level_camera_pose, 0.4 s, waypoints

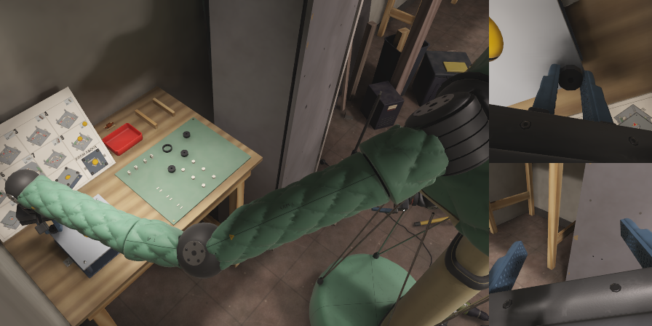R 548 1290 892, -97 14 17, 11 -34 93, 110. L -529 1044 584, -1 100 0, -97 -1 -24, 25. Base. Camera 1983, 2 78 63, 100 -3 0
R637823473403514517511466593110 L368761396499600500403499476025 B500500500

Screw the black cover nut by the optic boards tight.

L368761396500600500422500562000
